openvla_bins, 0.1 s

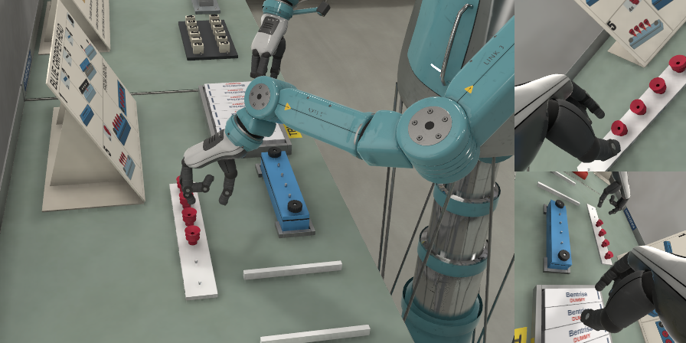R 21 -187 1514, -3 84 54, -50 46 -74, 20, tips 15 22 124, 16 71 125, 6 43 74. L -85 44 1228, -2 84 54, 100 1 3, 23, tips 15 -20 124, 15 -74 125, 7 -43 75. Base. Camera 805, 3 -84 -54

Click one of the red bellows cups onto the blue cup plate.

126 123 140 128 129 129 52 128 128 128 128 128 128 128 128 128 123 136 131 128 128 128 63 128 128 128 128 128 128 128 128 128 128 128 128
